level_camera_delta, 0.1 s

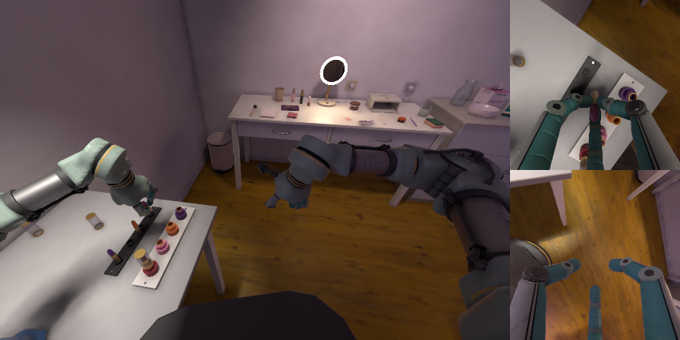R 82 436 392, -12 92 38, 83 -11 54, 49, tips 0 -33 146, 28 16 146, -28 17 146. L -344 477 402, -7 96 27, 58 -18 79, 7, tips 0 11 145, 10 -6 145, -10 -6 145. Base. Camera 586, 0 64 77, 100 0 0

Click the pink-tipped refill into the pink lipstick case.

R500500500500500500501t500500500i501500500m499500500 L533495450500497498523t500474481i466519470m533519470 B500500500
